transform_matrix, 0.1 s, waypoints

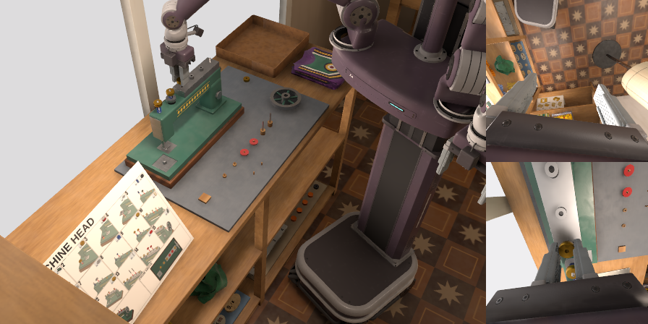R 481 -493 272, 1 -1 -100, -34 94 -1, 24. L 294 359 432, 0 0 -100, 0 100 0, 94. Base. Camera 1072 623 1230, -41 -55 -73, -80 60 -1
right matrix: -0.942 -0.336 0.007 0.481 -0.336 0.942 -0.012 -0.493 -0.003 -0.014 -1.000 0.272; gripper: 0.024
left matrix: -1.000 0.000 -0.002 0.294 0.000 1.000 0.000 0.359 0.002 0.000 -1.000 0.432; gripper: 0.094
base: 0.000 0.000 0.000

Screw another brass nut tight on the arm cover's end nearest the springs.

right matrix: -0.939 -0.344 0.004 0.481 -0.344 0.939 -0.006 -0.492 -0.002 -0.007 -1.000 0.269; gripper: 0.000
left matrix: -1.000 0.000 -0.001 0.294 0.000 1.000 -0.001 0.359 0.001 -0.001 -1.000 0.432
